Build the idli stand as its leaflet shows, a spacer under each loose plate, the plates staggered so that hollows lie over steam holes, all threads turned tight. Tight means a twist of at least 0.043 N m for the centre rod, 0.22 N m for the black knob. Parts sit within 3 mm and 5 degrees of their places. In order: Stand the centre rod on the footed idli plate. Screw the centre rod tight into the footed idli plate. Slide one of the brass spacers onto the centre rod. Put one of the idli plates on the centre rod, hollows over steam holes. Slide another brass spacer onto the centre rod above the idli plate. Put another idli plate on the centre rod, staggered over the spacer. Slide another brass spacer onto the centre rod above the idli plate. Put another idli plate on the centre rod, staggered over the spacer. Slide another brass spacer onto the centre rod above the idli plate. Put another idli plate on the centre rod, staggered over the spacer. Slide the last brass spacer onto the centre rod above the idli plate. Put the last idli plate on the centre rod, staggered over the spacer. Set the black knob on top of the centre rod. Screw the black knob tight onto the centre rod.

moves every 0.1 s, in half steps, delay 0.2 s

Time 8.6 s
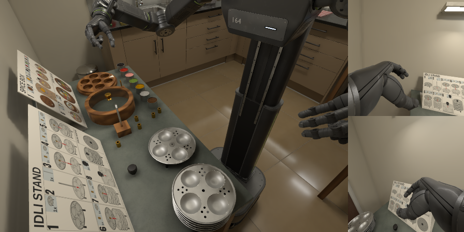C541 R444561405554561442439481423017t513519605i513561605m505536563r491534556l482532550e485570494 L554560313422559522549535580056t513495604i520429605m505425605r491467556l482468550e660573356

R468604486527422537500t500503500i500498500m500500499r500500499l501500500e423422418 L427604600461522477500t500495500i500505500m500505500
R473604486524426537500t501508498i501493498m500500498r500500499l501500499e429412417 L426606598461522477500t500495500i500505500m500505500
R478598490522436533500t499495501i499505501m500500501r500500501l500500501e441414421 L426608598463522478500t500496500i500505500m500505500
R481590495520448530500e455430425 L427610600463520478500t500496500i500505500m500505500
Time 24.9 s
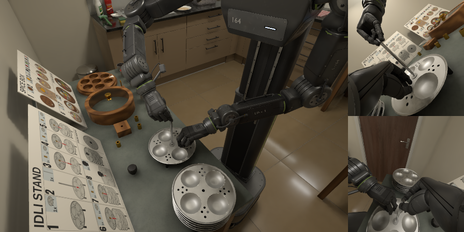C541 R494614377543590511523500403000t513531604i514546606m505538555r492536549l482534544e465553465 L506647375458590489587543522001t513467603i520454605m505453606r492466556l482467550e616599392

hold
Lt498517504
L507510500
Lt499517504
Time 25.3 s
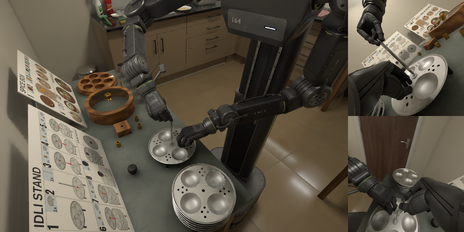C541 R494614377542590510523500403000t513531604i514546606m505538555r492536549l482534544e465553465 L505647375458590489587543522001t513467603i520454605m505453606r492466556l482467550e616599392

hold
L504512500
hold
L504510500
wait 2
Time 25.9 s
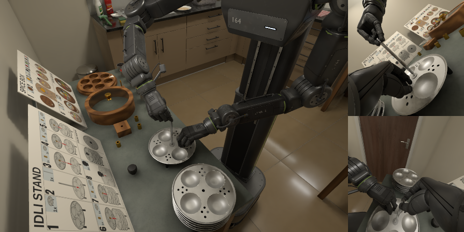C541 R494614377542590510523500403000t513531604i514546606m505538555r492536549l482534544e465553465 L506647375458590489587543522000t513466604i520454605m505453606r492466556l482467550e616599392

R502496499
hold
R502494499
R502494499t500508498
R502496499497500499500
R502498499496500498500e498496501
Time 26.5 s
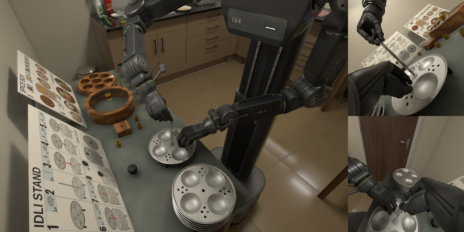C541 R494614377542590510523500403000t513531604i514546606m505538555r492536549l482534544e465553465 L506647375458590489587543522000t513466604i520454605m505453606r492466556l482467550e616599392

hold
R502500499
hold
hold
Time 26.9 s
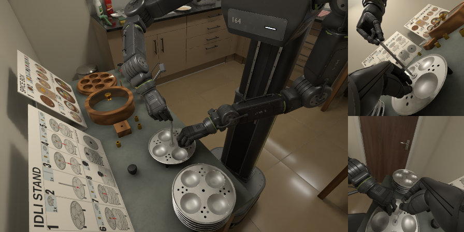C541 R494613377543590509523498403000t512531605i514546606m505538555r492536549l482534544e465553465 L506647375458590489587543522000t513466604i520454605m505453606r492466556l482467550e616599392

hold
hold
hold
hold
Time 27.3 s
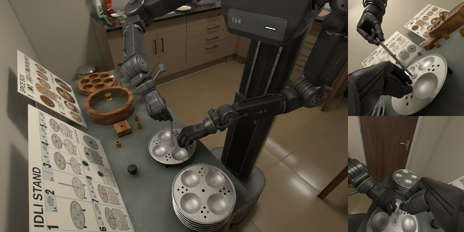C541 R494614377543590509523498403000t512531605i514546606m505538555r492536549l482534544e465553465 L506647375458590489587543522000t513466604i520454605m505453606r492466556l482467550e616599392

hold
Lt499517503
R503500501503500501500
R504500500504500502500
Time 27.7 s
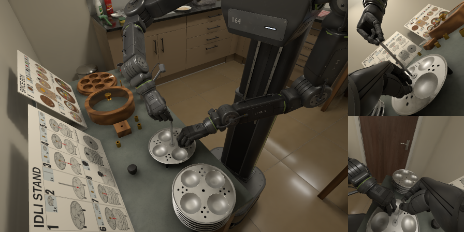C541 R494614377543590509523498403000t512531605i514546606m505538555r492536549l482534544e465553465 L506647375458590489587543522000t513466604i520454605m505453606r492466556l482467550e616599392

R503498498505500501500
hold
R502498499505500501500
hold
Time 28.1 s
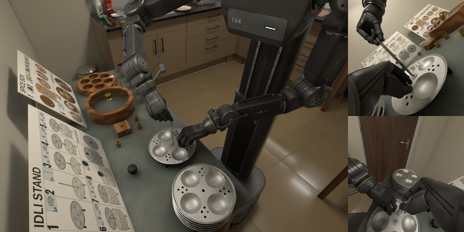C541 R494614377543590510524500403000t512531605i514546606m505538555r492536549l482534544e465552464 L506647375458590489587543522000t513466604i520454605m505453606r492466556l482467550e616599392

hold
Lt499516504
Rt502508498
Lt499516503
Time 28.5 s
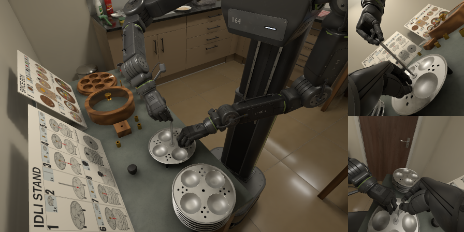C541 R494614377542590512523502403000t512531605i514546606m505538555r492536549l482534544e464552464 L506647375458590489587543522000t513466604i520454605m505453606r492466556l482467550e616599392

hold
Lt499518502
hold
hold
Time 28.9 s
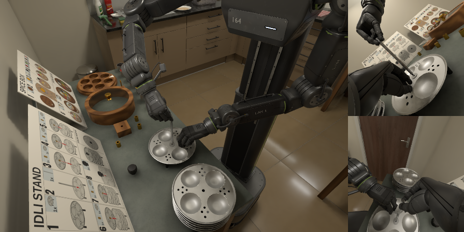C541 R494613377542590512524502403000t513530605i514546606m505538555r492536549l482534544e464552464 L506647375458590489587543522000t513465604i520454605m505453606r492466556l482467550e616599392

hold
hold
R502498499498500501500 Lt498518503
hold
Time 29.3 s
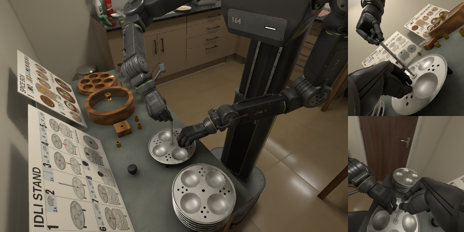C541 R494614377542590512524502403000t513530605i514546606m505538555r492536549l482534544e464552464 L506647375458590489587543522000t513466603i520454605m505453606r492466556l482467550e616599392

hold
R503500501 L504508500
L504510500
hold
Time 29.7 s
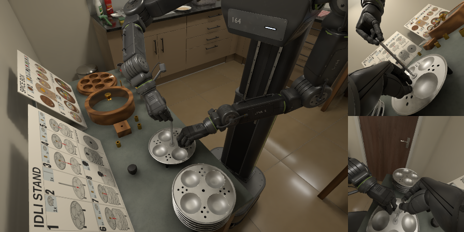C541 R494613377542590511523501403000t513530605i514546606m505538555r492536549l482534544e464552464 L506647375458590489587543522000t513466603i520454605m505453606r492466556l482467550e616599392

hold
Lt499517504
hold
Lt499516503
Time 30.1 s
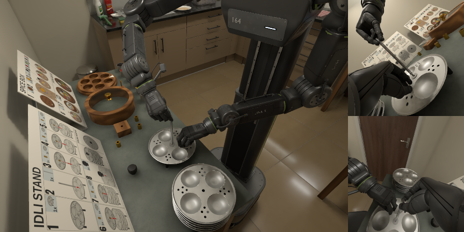C541 R494614377542590511524501403000t513530605i514546606m505538555r492536549l482534544e464552464 L506647375458590489587543522000t513466603i520454605m505453606r492466556l482467550e616599392

hold
hold
R502500499501500502500 Lt499518503
R502500499503500501500 L504508500
hold
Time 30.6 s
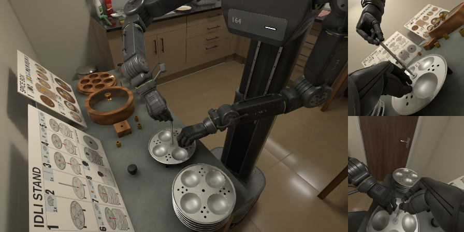C541 R494614377542590511523501403000t513530605i514546606m505538555r492536549l482534544e464552464 L506647375458590489587543522000t513466604i520454605m505453606r492466556l482467550e616599392

R502500499 L504510500
R502502499
hold
R502504499 Lt498518503
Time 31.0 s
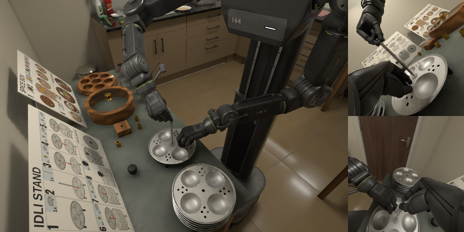C541 R494614377542590512523502403000t513530605i514546606m505538555r492536549l482534544e464552463 L506646375458590489587543522000t513466604i520454605m505453606r492466556l482467550e616599392

R502504499
hold
hold
hold
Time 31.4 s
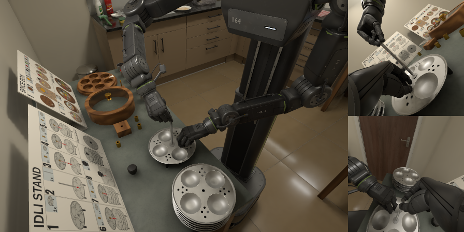C541 R494614377542590512524503403000t513530605i514546606m505538555r492536549l482534544e465552463 L506646375458590489587543522000t513466604i520454605m505453606r492466556l482467550e616599392

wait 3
Lt498519503
hold
hold
R503502501
hold
R503504501
R503504501
hold
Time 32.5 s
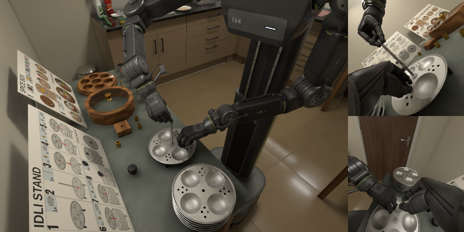C541 R494615377542590512523502403000t513530605i514546606m505538555r492536549l482534544e465552463 L506646375458590489587543522000t513466604i520454605m505453606r492466556l482467550e616599392

hold
Lt498520503
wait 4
R503500501500510500500
R501500502500524500500
R500500504500542500500
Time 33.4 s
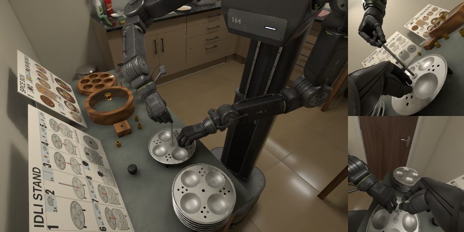C541 R494615377542590512523502403000t513531605i514546606m505538555r492536549l482534544e465553463 L506646375458590489587543522000t513466604i520454605m505453606r492466556l482467550e616599392

R500502504500554500500
R501500506500564500500
R504500507500568500500
R504500507499570498500
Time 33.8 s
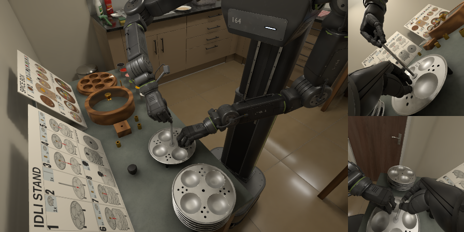C541 R494616377543590505505503400000t513531605i513546606m505538555r492536549l482534544e465551467 L506646375458590489587543522000t513466604i520454605m505453606r492466556l482467550e616599392

R506500506497570499500
R504500507497570499500 Lt497521503
R504500507498572501500
R503500505498572501500 L504510500t497521502
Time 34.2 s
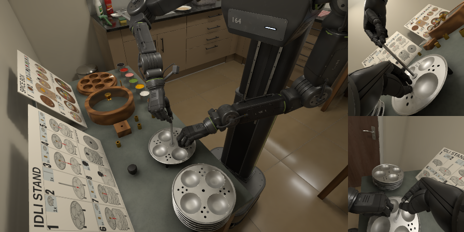C541 R494616377542590490469504405000t513531605i513547606m505538555r492536549l482534544e467554474 L506646375458590489587543523000t513466604i520454605m505453606r492466556l482467550e616599392

R505500504498572501500
R505500504498572501500
R505500504498574501500e540560490 Lt498520503
R505500504500574500500 Lt498519503
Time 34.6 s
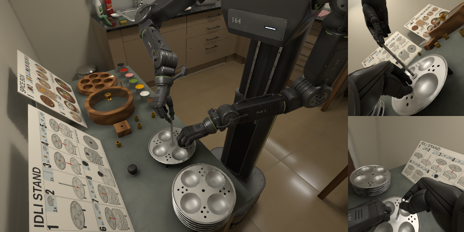C541 R494616378535590474436503423000t513532605i513547606m505538555r492536549l482534544e473563479 L506646375458590489587543522001t513467604i520454605m505453606r492466556l482467550e616599392

R507500503500572500500
R507498500501562502500
R511496496498548501500e603596485
R505500501501536502500e630602503 Lt498518504
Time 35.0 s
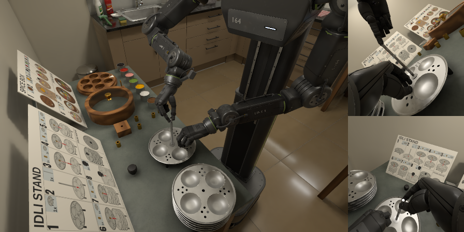C541 R494616378523590462411503454000t513531605i513547606m505538555r492536549l482534544e479572477 L506647375458590489587543522001t513468603i520454605m505453606r492466556l482467550e616599392

R501502506
Re568542508
hold
L504510500t499518502
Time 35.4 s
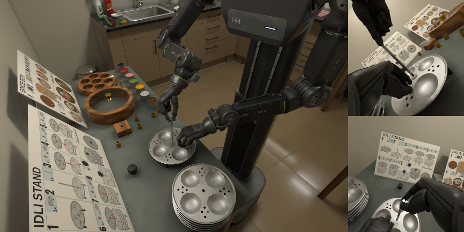C541 R495615378514590458403503474000t512531605i513547606m505538555r492536549l482534544e494585476 L506646375458590489587543522001t512467604i520454605m505453606r492466556l482467550e616599392

hold
Lt498518502
Rt500504499i501496499
Rt499500500i500501500
